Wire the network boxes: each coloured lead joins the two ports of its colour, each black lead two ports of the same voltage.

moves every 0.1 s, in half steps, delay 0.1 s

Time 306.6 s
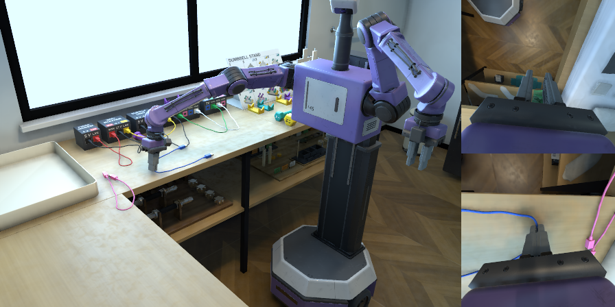C527 R420702605488598483442480421003e501619639 L630638499500600500564500423024e612559577

hold
hold
R500500500500500500529
hold
hold
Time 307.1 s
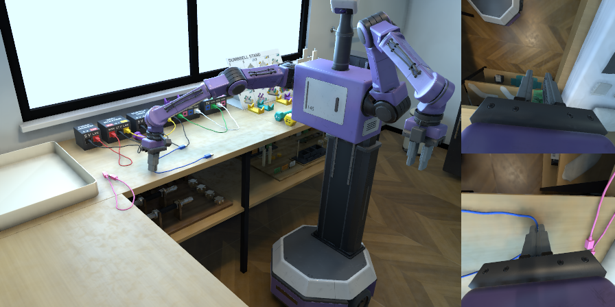C527 R420702604488598483442479421018e501619639 L630638499500600500564500423024e612559577

hold
R500494500
R500478500
R501456502
R503430505500504500500e517450489
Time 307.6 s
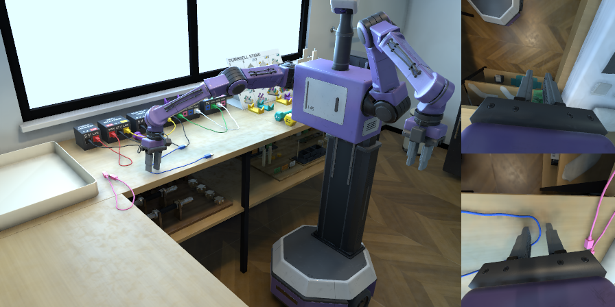C527 R420701604488598483442479421032e501619639 L630638499500600500564500423024e612559577

R509420521502518499500
R518432546505540497500
R527456571507562496500
R533478586508574495500
